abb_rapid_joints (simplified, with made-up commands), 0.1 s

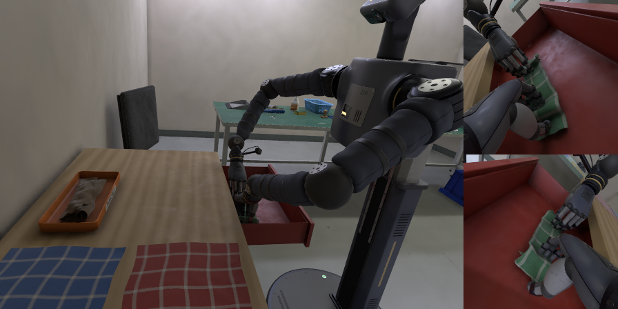R joints 66 59 -116 92 -50 30 86, 387 -255 697, 0 1 -100, 1 100 1, 60, tips 15 9 124, 21 84 125, 4 84 125, -13 84 122, -28 87 109. L joints 60 17 -107 86 72 -28 -19, 392 -71 696, 1 -1 -100, 1 100 -1, 36, tips 15 -22 124, 21 -71 125, 4 -74 125, -13 -68 122, -28 -70 109. Torso joints 699. Base. Camera 650 769 1279, -19 -91 -36, -98 17 9
T_ROB_R: MoveAbsJ [66.0,59.0,-116.5,92.3,-50.0,29.8,85.6], v10, fine, tool0;
T_ROB_R: g_MoveTo 60.3;
T_ROB_R: Set_thumb [15.1,9.1,124.2];
T_ROB_R: Set_index [21.2,84.5,125.5];
T_ROB_R: Set_middle [4.2,84.4,125.1];
T_ROB_R: Set_ring [-12.6,84.3,121.9];
T_ROB_R: Set_little [-27.6,86.8,109.4];
T_ROB_L: MoveAbsJ [59.8,17.2,-107.3,86.2,72.3,-28.0,-19.2], v10, fine, tool0;
T_ROB_L: g_MoveTo 35.8;
T_ROB_L: Set_thumb [14.7,-21.7,123.9];
T_ROB_L: Set_index [21.2,-71.4,124.8];
T_ROB_L: Set_middle [4.1,-73.6,124.7];
T_ROB_L: Set_ring [-12.6,-67.8,121.9];
T_ROB_L: Set_little [-27.6,-69.8,109.0];
Set_torso [698.9];
Set_base [0.0,0.0,0.0];

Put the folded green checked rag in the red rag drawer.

T_ROB_R: MoveAbsJ [66.1,59.0,-116.5,92.3,-50.0,29.8,85.6], v10, fine, tool0;
T_ROB_R: g_MoveTo 60.5;
T_ROB_R: Set_thumb [15.2,8.2,124.1];
T_ROB_R: Set_index [21.3,84.3,124.8];
T_ROB_R: Set_middle [4.2,84.6,125.0];
T_ROB_R: Set_ring [-12.5,84.5,121.9];
T_ROB_R: Set_little [-27.8,86.8,109.3];
T_ROB_L: MoveAbsJ [59.2,18.1,-107.0,86.1,75.2,-26.0,-22.6], v40, fine, tool0;
T_ROB_L: g_MoveTo 36.7;
T_ROB_L: Set_thumb [14.7,-20.7,123.9];
T_ROB_L: Set_index [21.4,-71.9,124.9];
T_ROB_L: Set_middle [4.0,-74.0,124.8];
T_ROB_L: Set_ring [-12.6,-70.8,122.0];
T_ROB_L: Set_little [-27.6,-72.8,109.0];
Set_base [0.1,0.0,0.0];
